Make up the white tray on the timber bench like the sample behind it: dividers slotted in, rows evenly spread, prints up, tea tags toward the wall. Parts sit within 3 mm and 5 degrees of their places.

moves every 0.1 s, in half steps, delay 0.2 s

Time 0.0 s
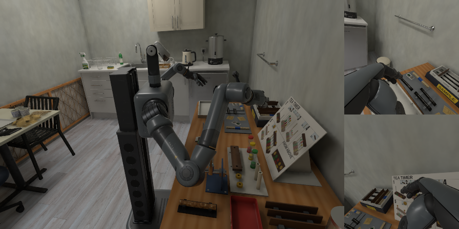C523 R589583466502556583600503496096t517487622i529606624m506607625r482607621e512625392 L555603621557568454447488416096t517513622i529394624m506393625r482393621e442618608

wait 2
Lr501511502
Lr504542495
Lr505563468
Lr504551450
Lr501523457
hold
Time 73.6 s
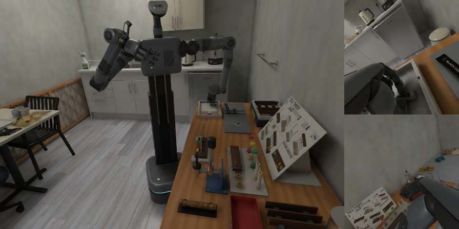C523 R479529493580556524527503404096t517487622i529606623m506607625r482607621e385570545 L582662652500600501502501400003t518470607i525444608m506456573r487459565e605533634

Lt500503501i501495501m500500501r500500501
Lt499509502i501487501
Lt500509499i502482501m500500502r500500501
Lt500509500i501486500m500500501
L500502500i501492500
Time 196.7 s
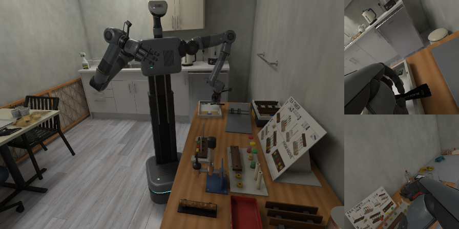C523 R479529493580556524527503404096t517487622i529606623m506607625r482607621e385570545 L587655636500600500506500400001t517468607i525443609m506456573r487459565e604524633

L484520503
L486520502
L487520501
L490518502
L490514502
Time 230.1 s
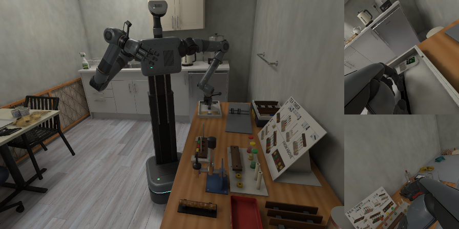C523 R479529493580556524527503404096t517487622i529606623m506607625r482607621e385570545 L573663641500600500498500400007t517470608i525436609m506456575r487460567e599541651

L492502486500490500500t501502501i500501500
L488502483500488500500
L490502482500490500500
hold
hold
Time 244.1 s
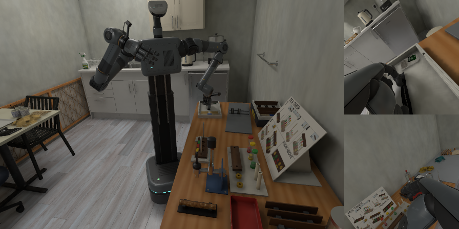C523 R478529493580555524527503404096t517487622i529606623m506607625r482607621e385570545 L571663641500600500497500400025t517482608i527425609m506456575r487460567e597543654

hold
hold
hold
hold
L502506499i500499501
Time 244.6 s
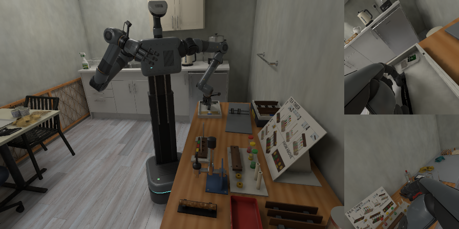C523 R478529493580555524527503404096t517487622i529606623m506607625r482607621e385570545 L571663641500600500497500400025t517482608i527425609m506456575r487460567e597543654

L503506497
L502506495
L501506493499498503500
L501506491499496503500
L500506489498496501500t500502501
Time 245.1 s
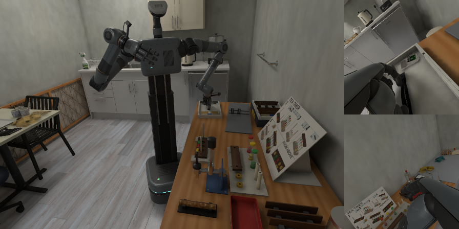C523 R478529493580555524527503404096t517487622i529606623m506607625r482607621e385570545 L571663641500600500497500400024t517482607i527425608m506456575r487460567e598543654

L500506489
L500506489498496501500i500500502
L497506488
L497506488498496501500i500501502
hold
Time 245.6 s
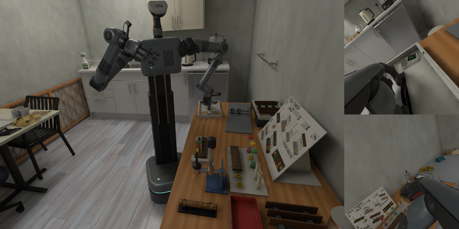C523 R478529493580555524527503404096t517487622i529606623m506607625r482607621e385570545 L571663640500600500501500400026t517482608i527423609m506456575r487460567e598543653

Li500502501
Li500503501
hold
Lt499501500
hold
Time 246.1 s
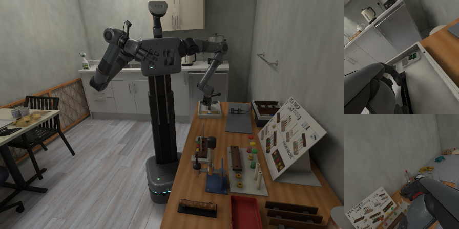C523 R478529493580555524527503404096t517487622i529606623m506607625r482607621e385570545 L570663639500600501502501400026t518483608i527424609m506456575r487460567e598543653

Li500502501
L500508489i500502501
L497508484496498502500
L497508484496496502500
L496508486
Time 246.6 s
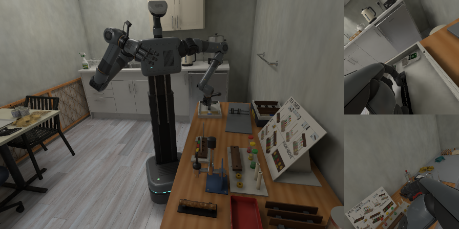C523 R478529493580555524527503404096t517487622i529606623m506607625r482607621e385570545 L570663639500600501502501400026t517483608i527425609m506456575r487460567e598544653

L497508488498498501500
hold
hold
L499508494
Lt501500500
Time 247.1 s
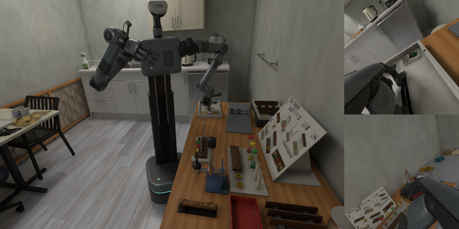C523 R478529493580555524527503404096t517487622i529606623m506607625r482607621e385570545 L570663637500600501504501400026t517483607i527425609m506456575r487460567e598544653

hold
Li500502501
hold
hold
hold
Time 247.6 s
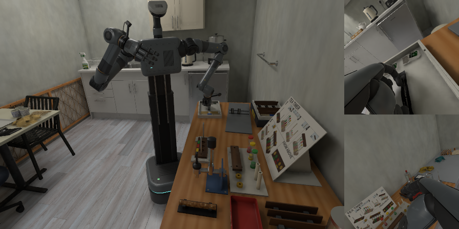C523 R478529493580555524527503404096t517487622i529606623m506607625r482607621e385570545 L569663637500600501504501400026t518483607i527425609m506456575r487460567e598544653

Lt500500501
hold
L500508496496500502500
L502510499
hold
L502508499t499500501i500501502
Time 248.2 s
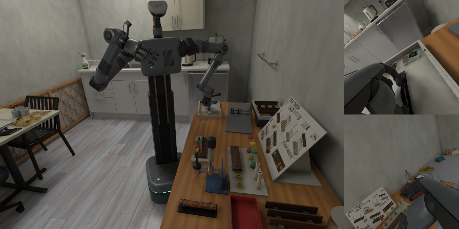C523 R478529493580555524527503404096t517487622i529606623m506607625r482607621e385570545 L569663637500600500504500400025t518483608i527425609m506456575r487460567e598544653

hold
L501506497
Li500500502
L501504497i500499502
L501500497t499499500
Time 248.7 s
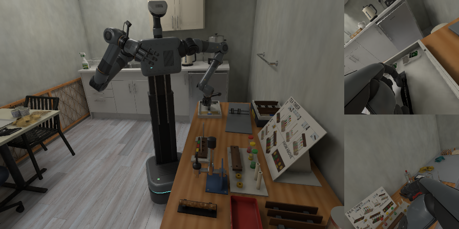C523 R478529493580555524527503404096t517487622i529606623m506607625r482607621e385570545 L569663637500600500505500400025t517483608i526426609m506456575r487460567e598544653

L501496497
L502486499t500500499i500498500
L502472499498500501500i500499500
L500466500i500499499
L500466500t501500500i500500499
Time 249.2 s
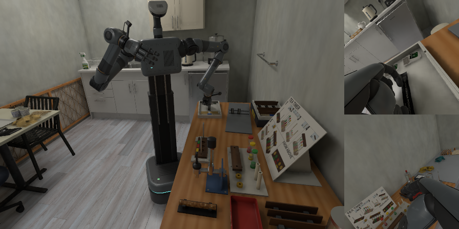C523 R479529493580556524527503404096t517487622i529606623m506607625r482607621e385570545 L570659637499600499504499400025t517482608i527425610m506456575r487460567e599539651

L498474501
hold
L500498500
hold
hold
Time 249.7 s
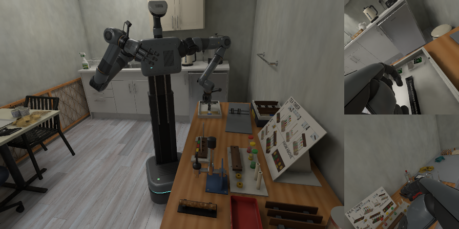C523 R479529493580556524527503404096t517487622i529606623m506607625r482607621e385570545 L570654637499600498505499400025t517482608i527425609m506456575r487460567e600533648

Lt500501501i500499502m500500501
Lt500505507i500493509m500499511
Lt499515514i501481515m500485534
Lt499525513i502476511m500463545
Lt500523507i502482505m500443535
Lm500457515
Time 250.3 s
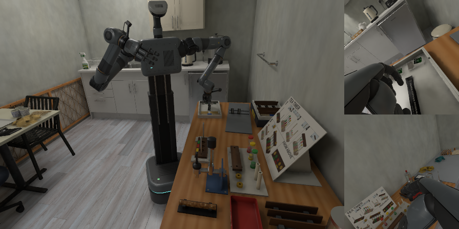C523 R479529493580556524527503404096t517487622i529606623m506607625r482607621e385570545 L570654637499600498505499400057t516497621i528405624m506443610r487460567e600533648

Lt501506499i501495499m500474501
Lt500503499m500488499
hold
hold
L501498497502502499500t500495501i499509501m500509500
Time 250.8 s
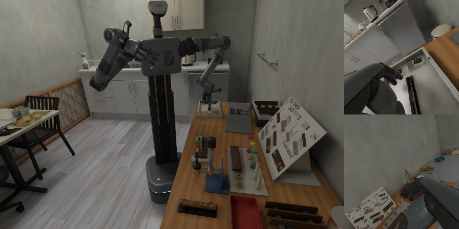C523 R479529493580556524527503404096t517487622i529606623m506607625r482607621e385570545 L570654637499600498505499400096t517512622i529394624m506395624r487460567e600533648

L500498496t500489502i499515501m500513500
L500498496503502501500t500485501i499514500m500513500
L500498496504502500500t500486500i499512500m500512500
L500498496t500488500i499513500m500512500
L498498496502502499500t500488500i499513500m500512500
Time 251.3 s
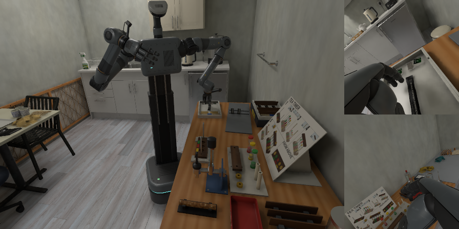C523 R479529493580556524527503404096t517487622i529606623m506607625r482607621e385570545 L570654636499600500503500400075t517500624i528410624m506407624r487460567e601534648

L500498496502504499500t500486500i499512500m500512500
L500498496504504500500t500488500i499510500m500512500
L500498496t500490500i500505500m500506500
L500498496504502498500t500498500i500503500m500505500
Lt500498500m500503500
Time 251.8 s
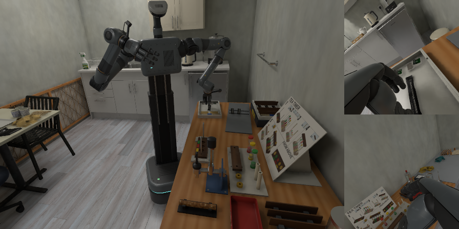C523 R479529493580556524527503404096t517487622i529606623m506607625r482607621e385570545 L570653635499600503500503400037t517481623i526428625m506426624r487460567e600536648

L500500496503502501500t500501500m500501500
L501498497503502501500t500495499i500503499m500502499r500500498
L500498496504502498500t500499500i500501500m500501500r500500499
L500498496504502498500t500496500i500501500m500502500
L500498496503502501500t500500501i500499501m500500501r500500501
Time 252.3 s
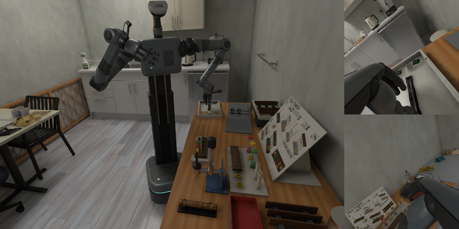C523 R479529493580556524527503404096t517487622i529606623m506607625r482607621e385570545 L570653634500600506499506400030t517477623i526431624m506430624r487460566e600538648

L499498498503502501500t500497500i500501500m500501500
L498498496504502498500t500501500i500499500m500499500
L498498496504502498500
L500498496503504501500
L500498496503502501500
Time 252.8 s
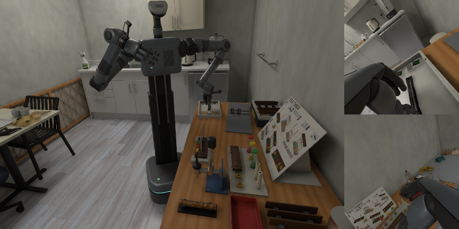C523 R479529493580556524527503404096t517487622i529606623m506607625r482607621e385570545 L570652633501600509497509400028t517476624i526431625m506430624r487460567e600540648

L500498496504502498500
L500498496504502498500
L500500496502502499500
L500498496503502501500
L500498496503502501500
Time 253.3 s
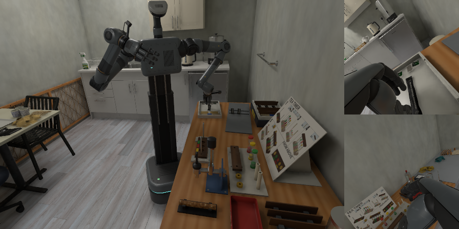C523 R479529493580556524527503404096t517487622i529606623m506607625r482607621e385570545 L570652632501599512495512401030t517477624i526430625m506430624r487460567e600542648

L500498496504502498500
L501498497504502498500
L500498496502502499500
L500498496503504501500
L498498496504504500500
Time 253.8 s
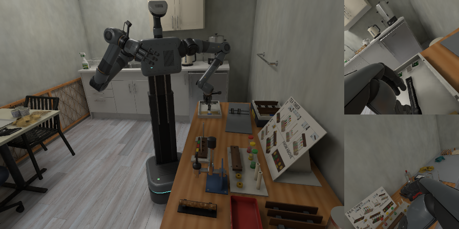C523 R479529493580556524527503404096t517487622i529606623m506607625r482607621e385570545 L570651631502599514493514401030t517477624i526430625m506430624r487460567e600544648

hold
L500498496502502499500
L500498496502502499500
L500498496504502500500
L500498496504502500500
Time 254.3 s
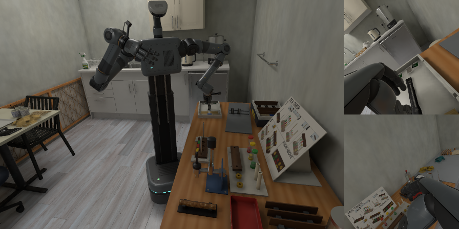C523 R479529493580556524527503404096t517487622i529606623m506607625r482607621e385570545 L570651630502599517490517402030t517477624i526430625m506430624r487460567e600546647

hold
L500498496502502499500
L500498496504502498500
L500498496504502498500
L500498496503502501500
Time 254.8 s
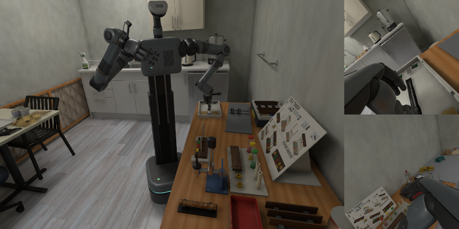C523 R479529493580556524527503404096t517487622i529606623m506607625r482607621e385570545 L570650629503598520488520403030t517477624i526430625m506430624r487460567e600548646

L498500496503502501500
L499498498504504498500
L501498497
L500498496503502501500
L500500496503502501500
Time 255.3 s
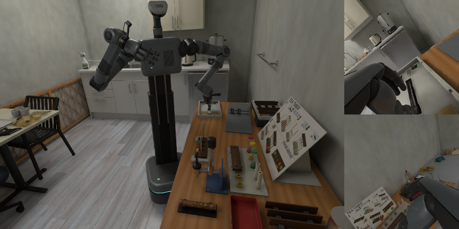C523 R479529493580556524527503404096t517487622i529606623m506607625r482607621e385570545 L570650628504597523486523404030t517477624i526430625m506430624r487460567e599550646

L501512497
L499522498
L498518501
hold
hold
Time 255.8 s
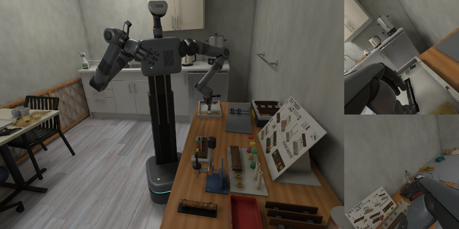C523 R479529493580556524527503404096t517487622i529606623m506607625r482607621e385570545 L570652627503597524485524404030t517477624i526430625m506430624r487460567e599554646

hold
L500512500
L500524500
L500526500
L500520500
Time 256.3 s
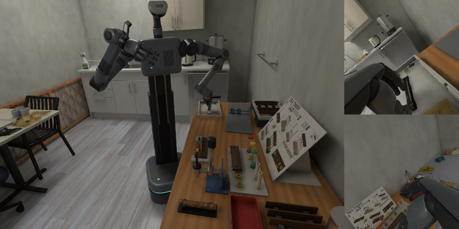C523 R479529493580556524527503404096t517487622i529606623m506607625r482607621e385570545 L570655628504597524485524404030t517477624i526430625m506430624r487460567e598556646

hold
hold
hold
hold
L501502502502500499500
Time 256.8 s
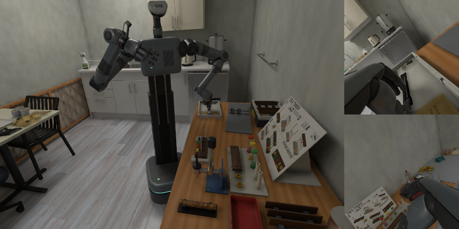C523 R478529493580555524527503404096t517487622i529606623m506607625r482607621e385570545 L570658627504597524485524404029t517475623i526430625m506430624r487460567e597558645

L501500502t500502501
hold
L500498500
L499496498t500502500
L502494499
L506490504496500502500t500500499e502482510
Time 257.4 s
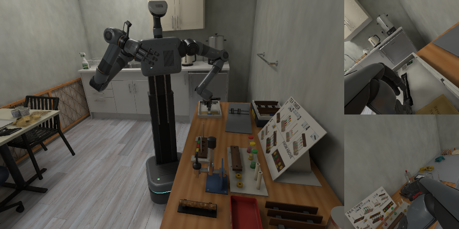C523 R479529493580556524527503404096t517487622i529606623m506607625r482607621e385570545 L570657627504597524485525404031t517477624i526430625m506430624r487460567e597558645

L511486511492500501500t500499500
L516490517487500501500
L517496519486500502500
L510498513490500502500
hold
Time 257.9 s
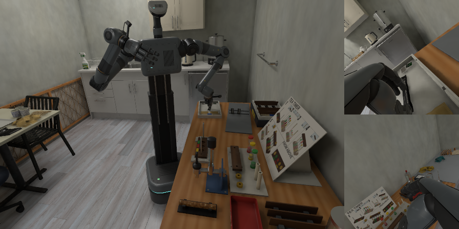C523 R479529493580555524527503404096t517487622i529606623m506607625r482607621e385570545 L573655630503599516485516403030t517477624i526430625m506430624r487460567e599549648

hold
hold
L517500519489500500500
L531500537477500503500
L538498547472500505500
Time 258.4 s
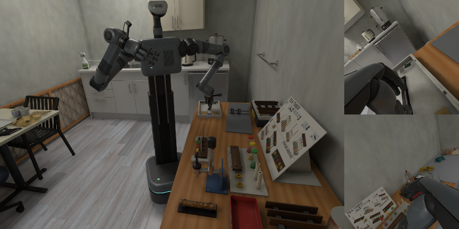C523 R479529493580555524527503404096t517487622i529606623m506607625r482607621e385570545 L576655633502600509485509402030t517477624i526430625m506430624r487460567e600544648

L537498545469500504500
L532504539474500505500
L523512529480500504500
L513516516
L503518507
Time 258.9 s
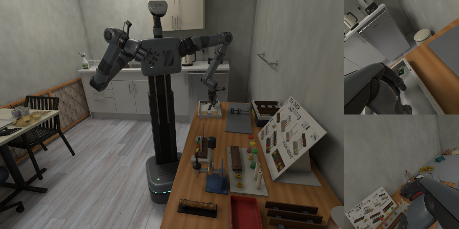C523 R479529493580555524527503404096t517487622i529606623m506607625r482607621e385570545 L583656641498599488485488402030t517477624i526430625m506430624r487460567e602524643

L494512502
L492504501
L487502501
L488502498
L489502500
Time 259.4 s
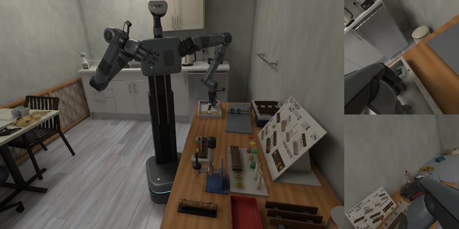C523 R479529493580555524527503404096t517487622i529606623m506607625r482607621e385570545 L582658642498599487485487402030t517477624i526431624m506430624r487460567e601526646

L489502500
hold
L496502500498500501500i500499501
hold
Li500498501
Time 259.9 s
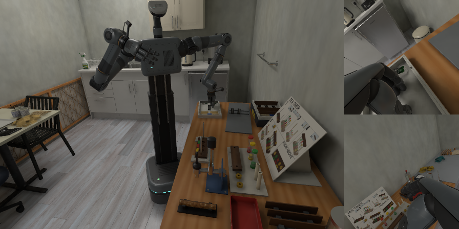C523 R479529493580556524527503404096t517487622i529606623m506607625r482607621e385570545 L581658643498599487485486402030t517477624i526431625m506430624r487460567e601527647

L497502499
hold
hold
hold
hold
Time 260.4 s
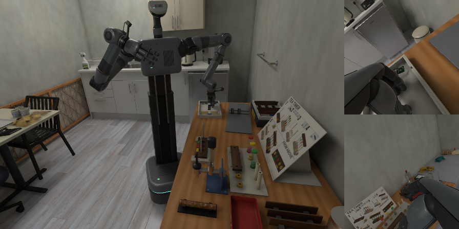C523 R479529493580556524527503404096t517487622i529606623m506607625r482607621e385570545 L581658642498599486485486402030t517477624i526431625m506430624r487460567e601527647

Li500497500
hold
L502498499
L508488499
L512476497i500499500
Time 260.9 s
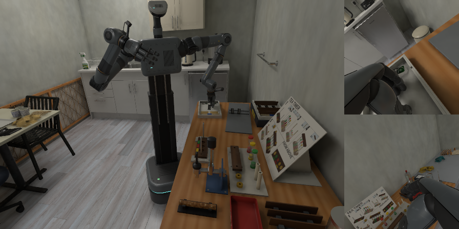C523 R479529493580556524527503404096t517487622i529606623m506607625r482607621e385570545 L581658642498599486485486402031t517477624i526428625m506430624r487460567e601526646

L512462497i500501500
L510462498i500502500
L504478500
hold
L501500502
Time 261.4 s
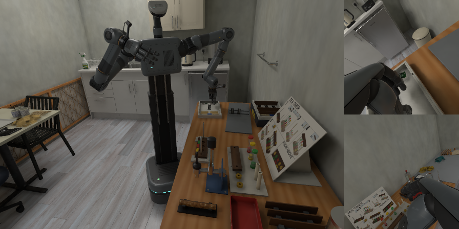C523 R479529493580555524527503404096t517487622i529606623m506607625r482607621e385570545 L583650642498599486485486402030t517477624i526430625m506430624r487460567e602516635

hold
L507498495503496497500
L516496482508482492500
L527494471511468485500
L537492465514460477500
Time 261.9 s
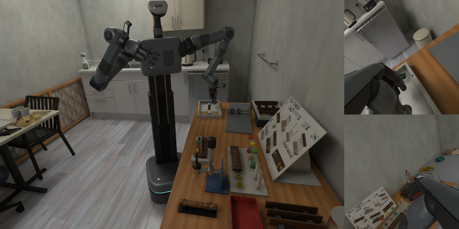C523 R479529493580556524527503404096t517487622i529606623m506607625r482607621e385570545 L586650640503599490493490401030t517477624i526430625m506430624r487460567e602516635

L542492460513454470500
L545490457507450471500
L553490456498448475500
L558490453489446485500
L561494450482444493500
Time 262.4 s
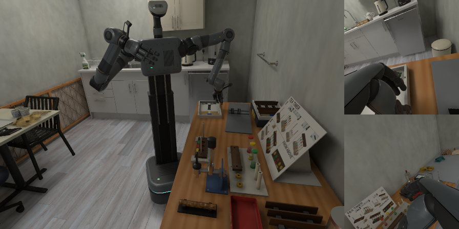C523 R479529493580556524527503404096t517487622i529606623m506607625r482607621e385570545 L599647629528596502536492407030t517477624i526430625m506430624r487460567e603520636

L565496448477444497500
L566502450477446503500
L565508455481448517500
L561514459487452530500
L557520460492454536500e509596535
